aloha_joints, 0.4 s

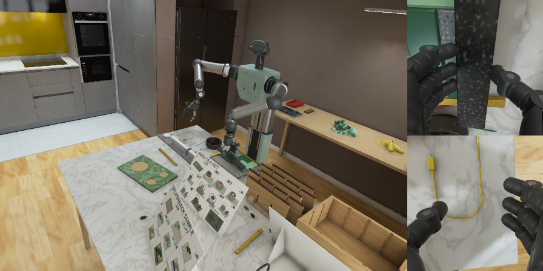R joints 99 65 -119 128 -62 -34 -123, 483 -318 155, 41 -9 -91, -1 -100 9, 61, tips 0 -41 145, 23 39 147, 0 38 147, -23 38 146. L joints 95 37 -122 103 -61 -1 -29, 493 214 90, -2 0 -100, 100 -4 -2, 33, tips 0 24 144, 23 -27 147, 0 -26 146, -23 -26 146. Torso joints 893. Base. Camera 1652 1329 1080, -56 -68 -47, -79 60 7
[1.665, 0.647, -2.129, 1.791, -1.070, -0.014, -0.498, 0.26, 0.000, 0.024, 0.144, 0.023, -0.027, 0.147, 0.000, -0.026, 0.146, -0.023, -0.026, 0.146, 1.724, 1.129, -2.080, 2.232, -1.077, -0.587, -2.154, 0.49, 0.000, -0.041, 0.145, 0.023, 0.039, 0.147, 0.000, 0.038, 0.147, -0.023, 0.038, 0.146, 0.893, 0.000, 0.000, 0.000]

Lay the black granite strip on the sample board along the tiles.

[1.660, 0.588, -2.131, 1.703, -1.111, 0.051, -0.518, 0.14, 0.000, -0.005, 0.131, 0.023, -0.010, 0.142, 0.000, -0.010, 0.141, -0.023, -0.009, 0.140, 1.723, 1.130, -2.080, 2.230, -1.074, -0.586, -2.158, 0.49, 0.000, -0.040, 0.145, 0.023, 0.039, 0.146, 0.000, 0.038, 0.147, -0.023, 0.038, 0.147, 0.893, 0.000, 0.000, 0.000]
